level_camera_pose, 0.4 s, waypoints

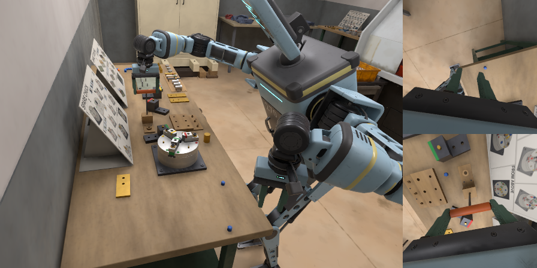R -216 492 1131, -1 100 2, -96 0 -29, 89. L 208 479 463, 0 100 0, -97 0 23, 36. Base. Camera 661, 4 53 85, 100 -8 0
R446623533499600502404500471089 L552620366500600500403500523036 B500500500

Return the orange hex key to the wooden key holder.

R446625533499600502404500471079
